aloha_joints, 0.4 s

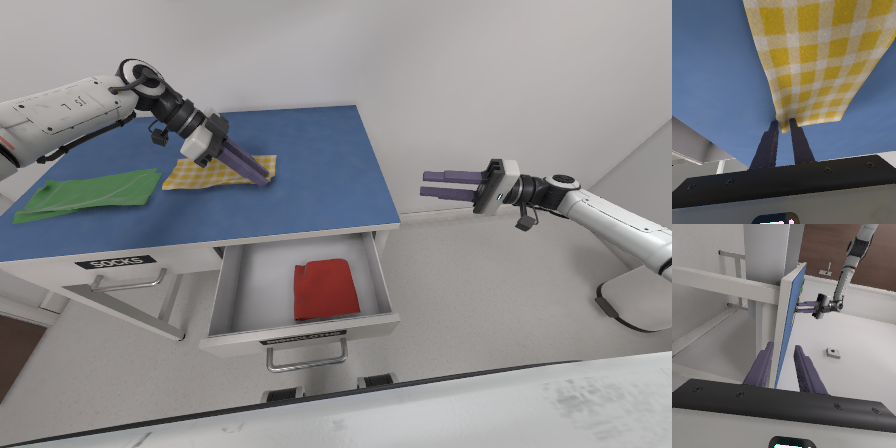R joints 35 62 -47 71 160 -65 -16, 536 -278 773, 37 92 -13, 0 14 99, 38. L joints 90 31 -93 57 -55 72 109, 604 119 779, 0 -58 -82, 100 -1 1, 21. Torso joints 185. Base. Head -7 52. Camera 144 -9 1147, 62 -7 -78, -12 -99 0
[1.563, 0.535, -1.631, 0.991, -0.965, 1.265, 1.910, 0.17, 0.619, 1.089, -0.829, 1.245, 2.787, -1.131, -0.279, 0.29, 0.185, 0.000, 0.000, 0.000, -0.121, 0.900]

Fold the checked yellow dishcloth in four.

[1.559, 0.508, -1.631, 0.940, -0.962, 1.285, 1.894, 0.12, 0.620, 1.088, -0.830, 1.245, 2.786, -1.131, -0.278, 0.29, 0.185, 0.000, 0.000, 0.000, -0.119, 0.901]
